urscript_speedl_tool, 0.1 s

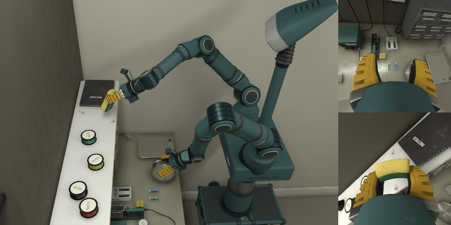R -207 932 1198, -82 57 3, 30 38 88, 49. L 26 1236 1065, -76 64 12, 13 -3 99, 66. Camera 1508, 3 64 77, 100 -5 0

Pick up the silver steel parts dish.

speedl(in_tool([0.000, -0.001, 0.000, -0.01, -0.01, -1.00]), a=5) # right
rq_move(122) # right
speedl(in_tool([-0.193, 0.075, 0.113, -0.11, 0.01, -0.46]), a=5) # left
rq_move(69) # left
